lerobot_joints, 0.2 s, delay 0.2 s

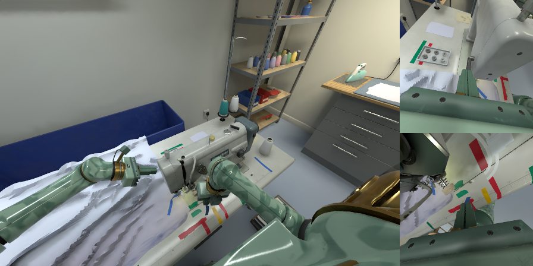R joints 1 21 -21 129 76 -134 101, 310 -167 111, 9 19 -98, -27 -94 -21, 1. L joints 65 25 -84 74 -76 47 104, 505 -20 164, 1 -81 -58, -100 -5 5, 0. Torso joints 389. Base. Head -28 42. Camera 123 -39 673, 66 -35 -67, -47 -88 0
{"right_j1.pos": 1.0, "right_j2.pos": 21.1, "right_j3.pos": -21.1, "right_j4.pos": 129.1, "right_j5.pos": 76.2, "right_j6.pos": -133.7, "right_j7.pos": 100.9, "right_grip.pos": 1, "left_j1.pos": 65.1, "left_j2.pos": 25.1, "left_j3.pos": -84.4, "left_j4.pos": 74.4, "left_j5.pos": -75.5, "left_j6.pos": 47.2, "left_j7.pos": 103.7, "left_grip.pos": 0, "t1.pos": 388.8, "forward.pos": 0.0, "left.pos": 0.0, "turn_left.pos": 0.0, "pan.pos": -27.9, "tilt.pos": 41.9}

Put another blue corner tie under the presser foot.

{"right_j1.pos": 6.9, "right_j2.pos": 11.3, "right_j3.pos": -43.8, "right_j4.pos": 121.2, "right_j5.pos": 41.4, "right_j6.pos": -124.8, "right_j7.pos": 105.7, "right_grip.pos": 0, "left_j1.pos": 65.1, "left_j2.pos": 25.0, "left_j3.pos": -84.4, "left_j4.pos": 74.2, "left_j5.pos": -75.5, "left_j6.pos": 47.2, "left_j7.pos": 103.5, "left_grip.pos": 5, "t1.pos": 388.9, "forward.pos": -0.1, "left.pos": 0.0, "turn_left.pos": 0.0, "pan.pos": -27.9, "tilt.pos": 41.9}
